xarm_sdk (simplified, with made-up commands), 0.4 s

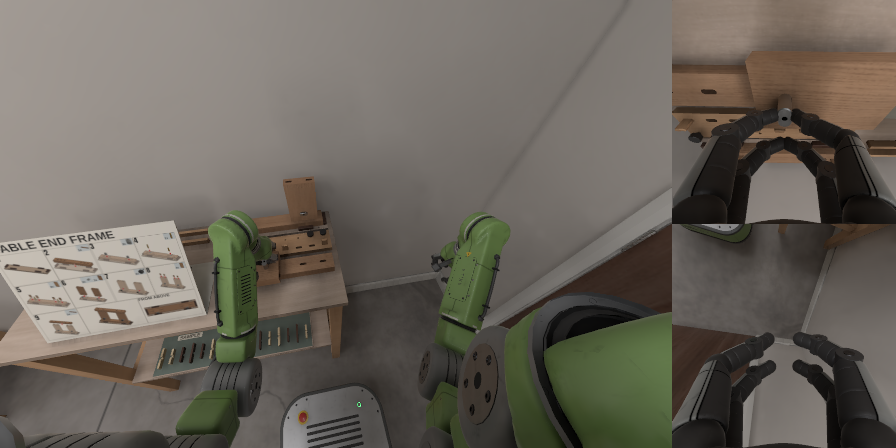R 400 -420 913, 14 -10 -99, 96 25 11, 20, tips 19 -18 147, 18 18 146, -18 18 147, -18 -18 147. L 530 141 957, 38 -1 -93, 2 100 0, 9, tips 19 13 146, 18 -12 146, -18 -4 145, -18 5 145. Base. Camera 110 -14 1552, 65 -11 -75, -17 -98 0
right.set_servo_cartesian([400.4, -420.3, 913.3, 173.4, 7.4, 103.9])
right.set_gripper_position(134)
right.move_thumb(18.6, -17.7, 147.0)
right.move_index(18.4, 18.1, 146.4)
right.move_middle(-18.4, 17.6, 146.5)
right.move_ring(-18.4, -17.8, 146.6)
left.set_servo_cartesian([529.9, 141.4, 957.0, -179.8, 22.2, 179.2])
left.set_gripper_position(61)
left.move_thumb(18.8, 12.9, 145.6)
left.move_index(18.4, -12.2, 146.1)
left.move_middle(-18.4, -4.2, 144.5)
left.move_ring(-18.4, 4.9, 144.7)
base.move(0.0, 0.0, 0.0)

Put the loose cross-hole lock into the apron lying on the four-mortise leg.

right.set_servo_cartesian([400.3, -420.4, 913.4, 173.4, 7.3, 103.9])
right.set_gripper_position(133)
right.move_index(18.4, 18.4, 146.5)
right.move_middle(-18.4, 18.1, 146.5)
right.move_ring(-18.4, -18.2, 146.7)
left.set_servo_cartesian([529.9, 140.9, 949.1, -179.8, 22.2, 179.2])
left.set_gripper_position(0)
left.move_thumb(18.8, 4.9, 142.6)
left.move_index(18.4, -0.2, 142.1)
left.move_middle(-18.4, 6.8, 139.5)
left.move_ring(-18.4, -6.1, 139.7)
